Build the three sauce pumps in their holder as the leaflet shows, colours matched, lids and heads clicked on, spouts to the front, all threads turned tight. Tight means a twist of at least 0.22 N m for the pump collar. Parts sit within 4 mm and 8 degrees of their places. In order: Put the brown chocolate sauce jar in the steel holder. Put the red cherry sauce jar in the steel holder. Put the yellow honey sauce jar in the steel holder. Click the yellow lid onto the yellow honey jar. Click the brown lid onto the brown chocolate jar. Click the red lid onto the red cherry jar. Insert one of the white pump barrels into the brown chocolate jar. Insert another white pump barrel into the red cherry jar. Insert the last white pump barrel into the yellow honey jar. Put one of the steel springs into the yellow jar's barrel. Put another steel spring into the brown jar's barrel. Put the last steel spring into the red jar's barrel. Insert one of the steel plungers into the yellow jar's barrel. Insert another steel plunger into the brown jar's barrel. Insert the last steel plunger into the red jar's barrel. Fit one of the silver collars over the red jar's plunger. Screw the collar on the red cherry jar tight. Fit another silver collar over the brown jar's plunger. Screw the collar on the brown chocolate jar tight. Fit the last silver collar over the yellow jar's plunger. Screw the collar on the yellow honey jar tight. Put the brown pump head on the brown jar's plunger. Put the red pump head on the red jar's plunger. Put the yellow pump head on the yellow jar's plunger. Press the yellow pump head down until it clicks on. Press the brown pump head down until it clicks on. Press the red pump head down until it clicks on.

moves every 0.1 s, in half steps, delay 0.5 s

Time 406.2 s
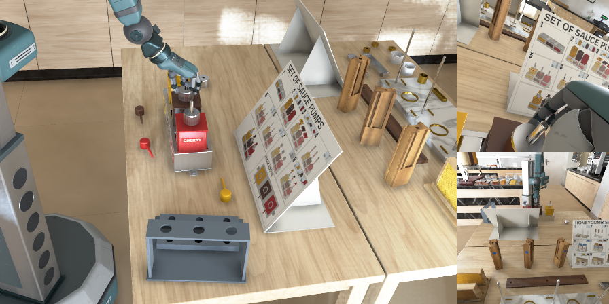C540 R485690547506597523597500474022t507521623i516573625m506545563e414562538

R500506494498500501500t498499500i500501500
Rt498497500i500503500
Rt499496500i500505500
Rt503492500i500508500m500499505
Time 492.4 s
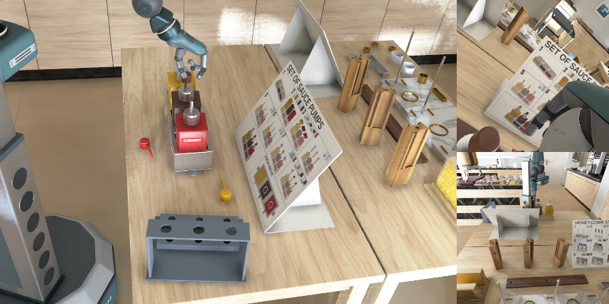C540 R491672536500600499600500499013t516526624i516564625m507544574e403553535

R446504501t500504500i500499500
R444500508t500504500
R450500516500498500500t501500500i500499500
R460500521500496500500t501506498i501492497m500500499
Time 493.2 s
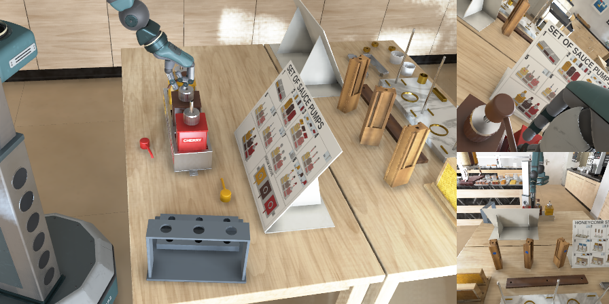C540 R479679535500600500600500496000t515535624i516556626m507544574e403553534

R493500516501498502500t502517493i503484492m500500497
Rt501508497i501492497m500500497
Rt500495502i499507503m500500504
R500500500i499508502m500499504
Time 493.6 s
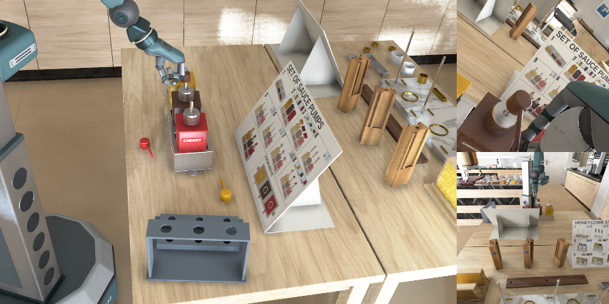C540 R475679539501600500600499500000t515539623i517552624m506544573e401551535

R500496500m500500504
R500480497t500498500i500503500
R500462494
R498452491i500499500
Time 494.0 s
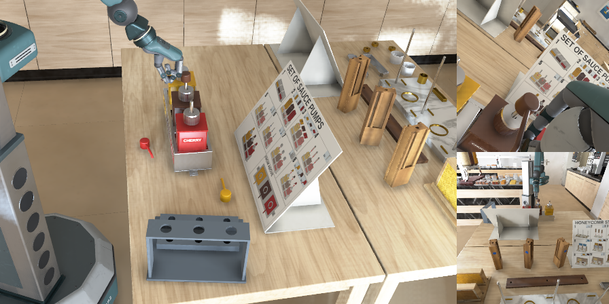C540 R474679541500600500600500501000t515541623i517551624m506544569e400551536

R489456491500502500500t500493500i499507500
R474484485500504500500t500481500i499519500
R459520477500506500500
R447554469500508500500
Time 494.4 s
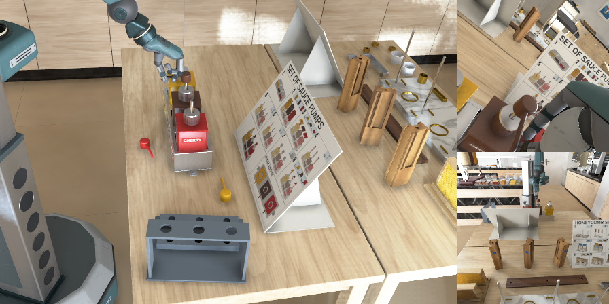C540 R474677541500600500600500501000t515536624i516558625m506543574e399550536

R445576465500508500500
R450590469500508500500
R460598474500508500500
R470606480
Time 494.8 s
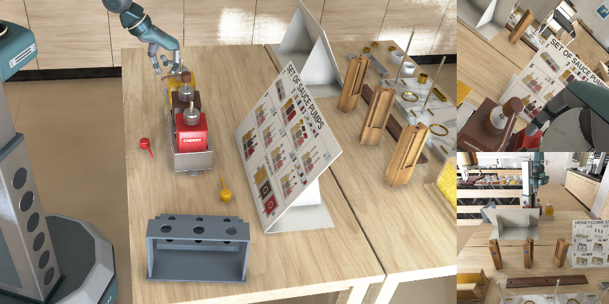C540 R470671538501600500600499499016t515525624i515569626m507544574e391546535

R478608487498504501500
R485608492
R489602493500502500500
R495584497
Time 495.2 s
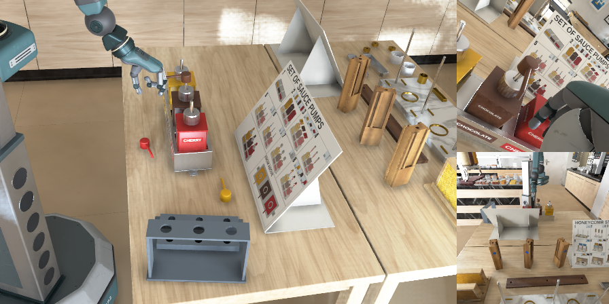C540 R460687532501600500600499493028t515517624i515577625m507544574e399550533

R499562498
R499532498
R499510498
hold
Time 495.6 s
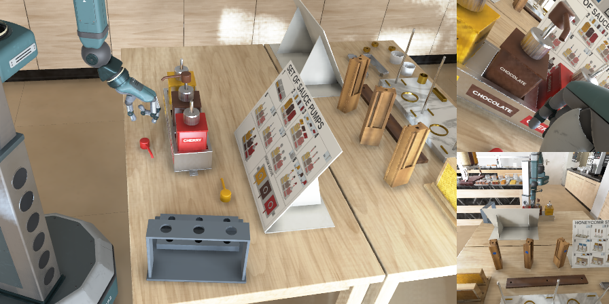C540 R456709530500600500600500491028t515517624i515577625m507544574e417566530

hold
R500520500
R500538500
R503542500
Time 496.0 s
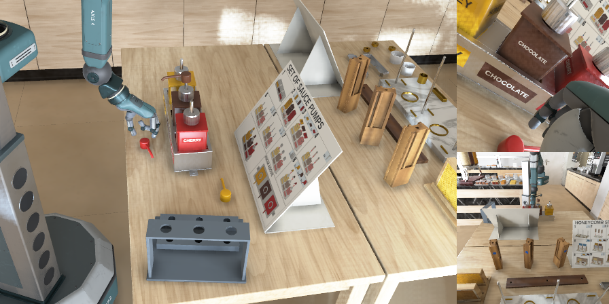C540 R455720530500600500600500490028t515517624i515577625m507544574e427579529

R503532500
R500518500
hold
hold
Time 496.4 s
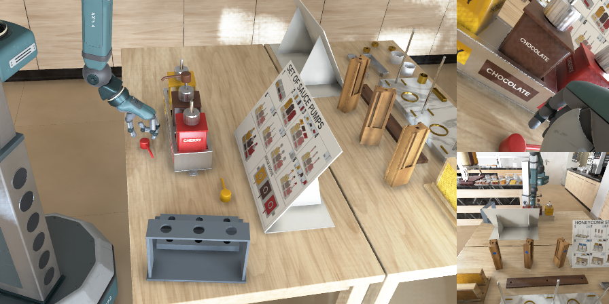C540 R455722530500600500600500490028t515517624i515577625m507544574e427580528

R500500500t501506501i500494500
Rt501512501i500488500
Rt500512500i500488500
Rt500502499i500497499
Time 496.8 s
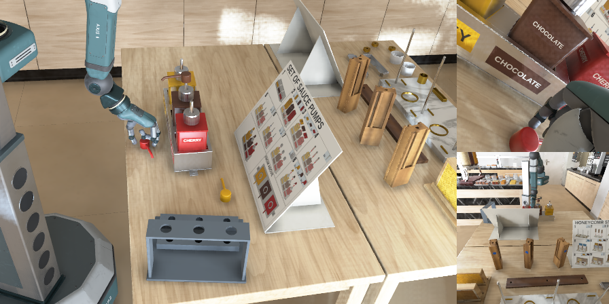C540 R455728530500600500600500490028t515517624i515577625m507544574e431587528

Rt500506498i501493498m500500499
Rt501512497i502488497m500500497
Rt501516496i502485496
Rm500500497
Rt502516496m500500497
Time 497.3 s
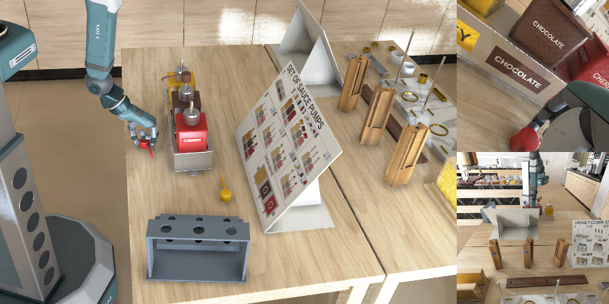C540 R455728530500600500600500490015t515526625i515568626m507544574e431587528

Ri502486496m500500497
Rm500500497
Rt501515496m500500497
hold
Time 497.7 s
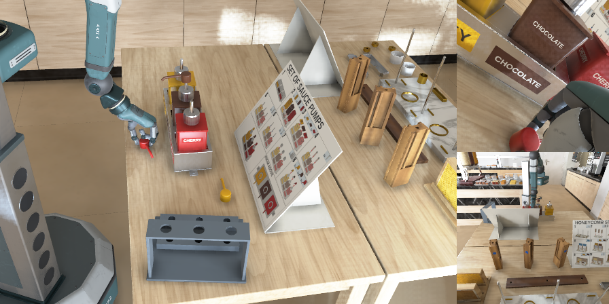C540 R455728530500600500600500490013t515526624i516566625m507544572e431587528

Rm500500497
hold
hold
R501486502t502523492i503478492m500501499
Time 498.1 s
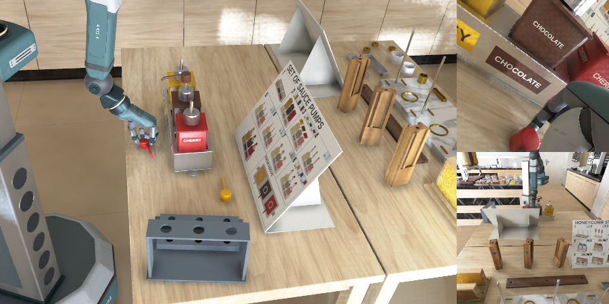C540 R455728530500600500600500490013t516527624i516566625m507544568e431587528

R501468502t503529489i504472489m500501499
R500444500t503529489i505472488m500501499
R502426499t503529489i503471488
R506408498
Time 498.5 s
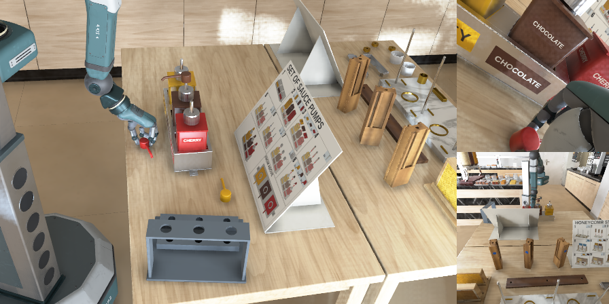C540 R455728530500600500600500490013t516527624i516566625m507544564e431587528

R509400498
R515396496
R520398493
R528400490500502500500
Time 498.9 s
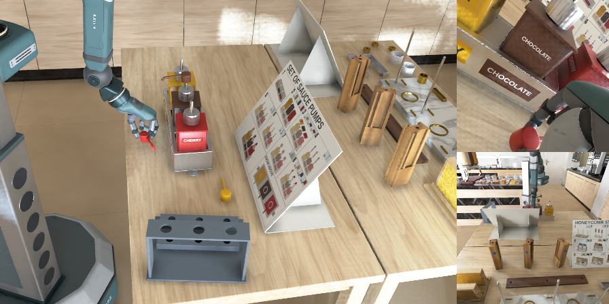C540 R455720530500600500600500490012t515528624i515565625m507545563e428581528

R538404486
R553412482
R566422479498502501500
R577436474
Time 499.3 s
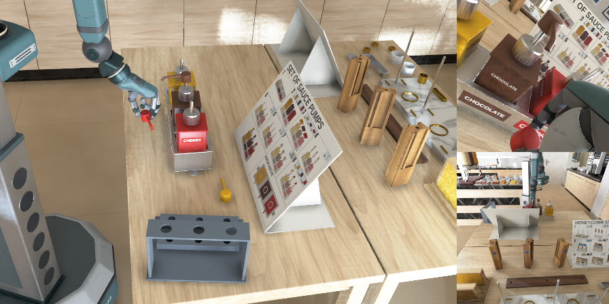C540 R458697529501600500600499490012t516528624i515565625m507545563e410559530

R586450472499502498500
R588466471
R583478472499502498500
R563498478
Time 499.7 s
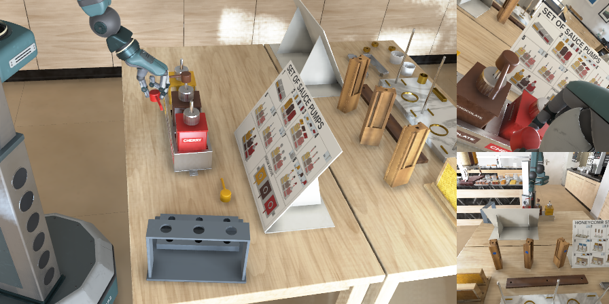C540 R467680526501600499599499489012t516528624i515565625m507545563e399550530

R540514485499500498500
R518514493
hold
hold
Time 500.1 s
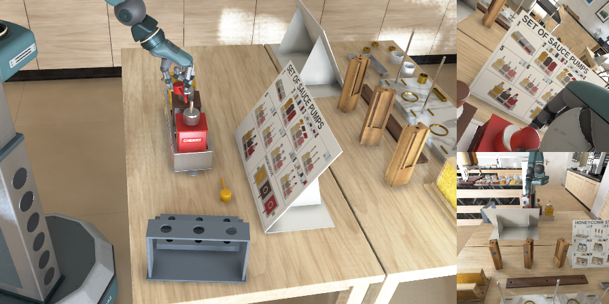C540 R484671520501600498599499488012t516528624i515565625m507545563e398550529

Rt501529489
R500502500
R500510500
R499518498
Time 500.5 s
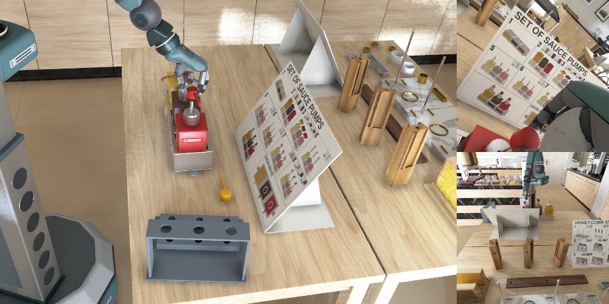C540 R492673518501600498599499487012t516528624i515565625m507545563e404554528

R499522498502502499500
R500520500
R500518500500500500500
R500514500
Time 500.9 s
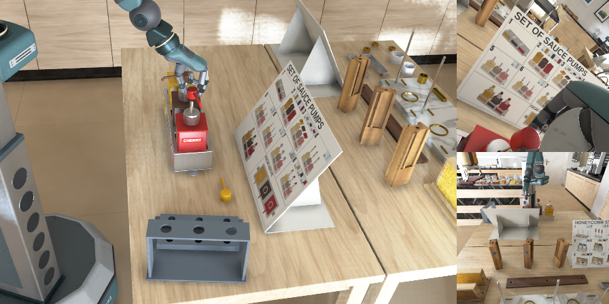C540 R491673518501600498599499487012t516528624i515565625m507545563e404554528

hold
hold
hold
R500502500t501515496i503485496
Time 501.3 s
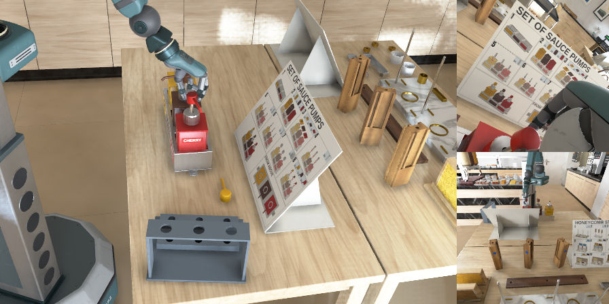C540 R491677518502600498599498486012t515528624i515565625m507545563e406556527

R500500500t500501500i500499500
R500500500t500498500i500502500
Rt500496500i500504500
Rt500491500i500509500m500499503
Rt500491500i500509500m500499506
Rt500495500i500505500m500500506
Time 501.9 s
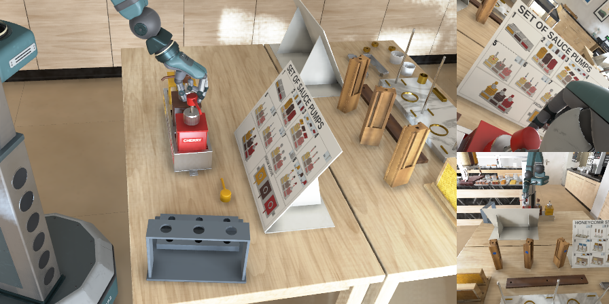C540 R491678518502600498599498487013t515527624i515566625m507545563e407557527

Rt500499500i500501500m500500506
Ri500499500m499500505
hold
Rm500500502
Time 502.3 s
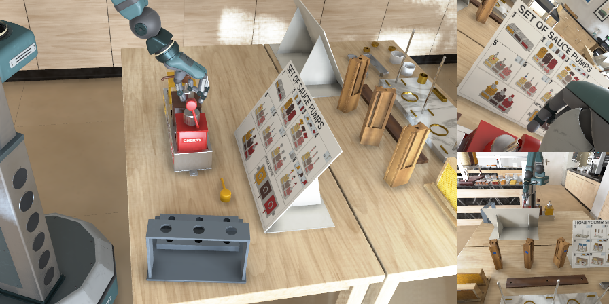C540 R491678518501600498599498487023t515521624i515573625m507544565e407557527

hold
Rm500500501
hold
hold
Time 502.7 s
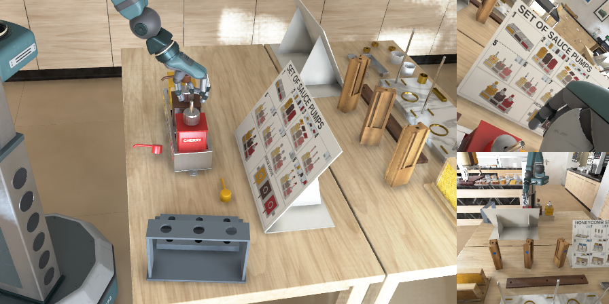C540 R491678518501600498599498487027t515518624i515575625m506544572e407557527

hold
hold
hold
R500478500
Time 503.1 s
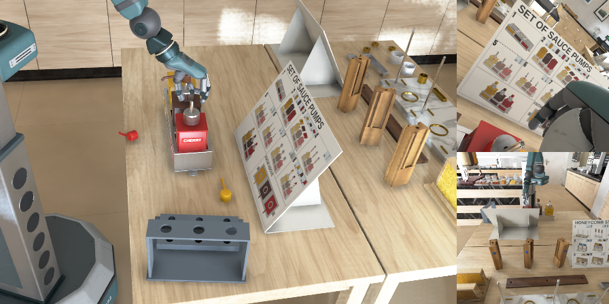C540 R491678518501600498599498487027t515518624i515575625m506544574e407557527

R503460497
R511462491500502500500
R518480485501504502500t500505500i500496500
R526494478501506502500
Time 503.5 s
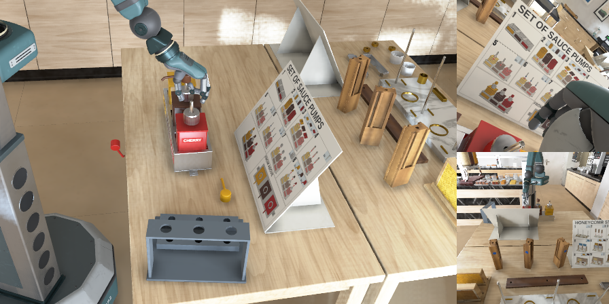C540 R491678518501600498599498487027t515518624i515575625m506544574e407557527

R528498477501506502500t500505500i500495500
R525500477501506502500t500504500i500496500
R526500478t500504500i500496500
R524506479502504499500t500504500i500495500
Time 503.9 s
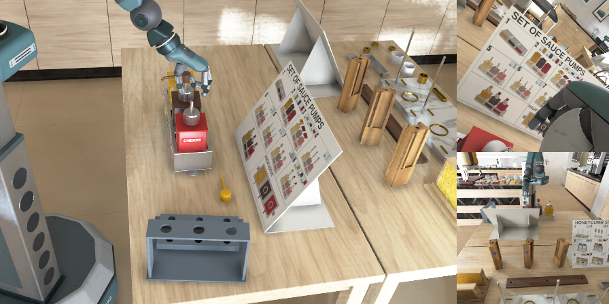C540 R493672516501600498599498486026t515518624i515575625m506544574e404554527

R523512481502504499500t500504500
R512526487t500504500i500495500
R502540493500502500500t500504500i500495500
R488534489500502500500t499504500i500495500
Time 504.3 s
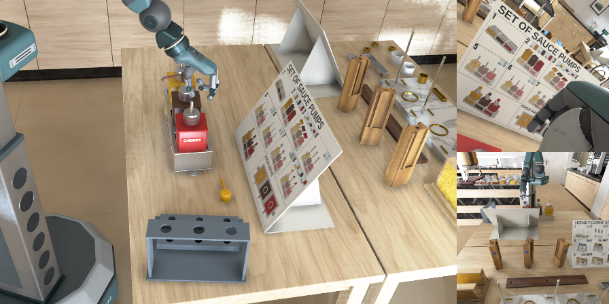C540 R498671512500600499598500482018t515524624i515570625m506544574e407557526

R472520482500504500500t499504500i500495500
R456506479500506500500t500504500i501495500
R445502481500506500500t500505500i500495500
R443500491500504500500t500503500i500498500
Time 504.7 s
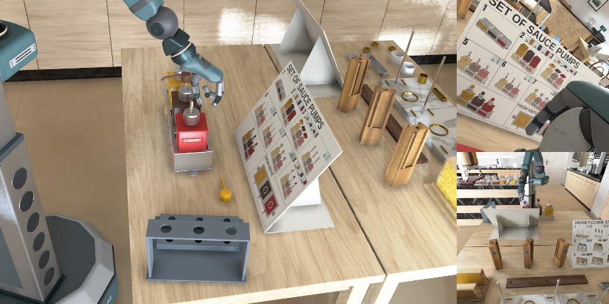C540 R502675509500600500598500480011t516529624i515565625m506544574e411560524

R443500504500502500500t501508498i501492498m500500499
R451500513t500501500i500499500m500499500
R460500518500498500500t500508497i501492497m500500499
R473500520t499499501i499503501m500500501
